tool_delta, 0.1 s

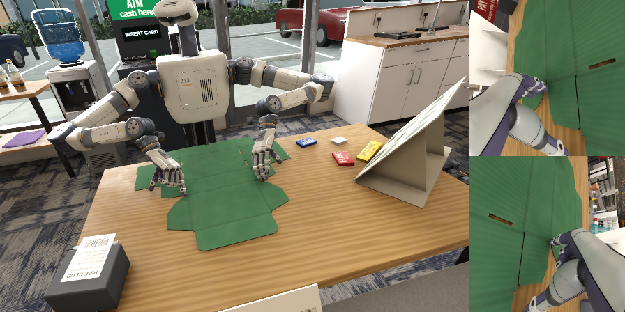R -259 513 639, -17 89 -43, 96 5 -27, 73, tips 15 -12 123, 17 109 123, 6 43 74, -10 40 67, -21 39 60. L 89 509 723, 36 89 -28, 67 -4 74, 96, tips 15 12 123, 23 -100 125, 4 -107 125, -13 -107 122, -28 -104 102. Base. Camera 528, -4 53 85, 100 7 0

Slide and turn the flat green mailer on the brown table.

R499497501501500499501t500500500i504506498m501500499r500500500l500500500 L501502502498500501500t500500500i501506502m500500500 B500500500
